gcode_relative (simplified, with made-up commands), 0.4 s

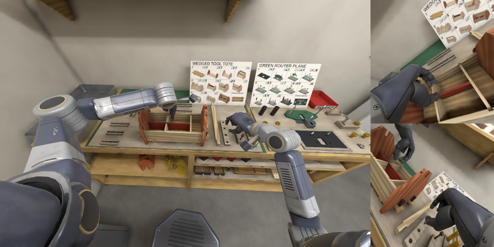R 518 -140 160, 38 22 -90, 74 51 44, 11, tips 15 29 124, 15 66 125, 7 43 74, -10 40 66, -21 39 59. L 551 147 167, 0 2 -100, -97 -23 -1, 22, tips 15 -28 125, 24 -65 125, 6 -65 125, -10 -41 66, -21 -39 60. Base. Head 9 49. Camera 104 13 622, 65 10 -75, 15 -99 0

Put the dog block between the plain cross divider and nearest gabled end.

T1 G91 G1 X5.4 Y-0.3 Z-2.8 A0.1 B0.2 C0.0 S11.2
T2 G91 G1 X5.4 Y-0.4 Z-2.9 A0.0 B0.1 C0.0 S21.7
M100 (base) 54.1 -3.6 -5.6
